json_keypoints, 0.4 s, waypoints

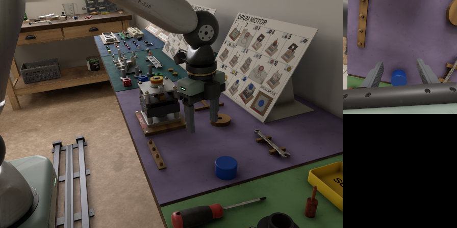R 534 -2 99, 0 0 -100, 94 34 0, 67. Camera 300 -566 442, 24 86 -46, 95 -30 -7
{"arm": {"points": [533.9, -2.3, 219.2, 493.1, -16.9, 99.2, 574.8, 13.0, 99.3]}}

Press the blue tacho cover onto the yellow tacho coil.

{"arm": {"points": [553.9, -91.0, 181.7, 513.3, -105.9, 61.6, 595.0, -76.1, 61.8]}}
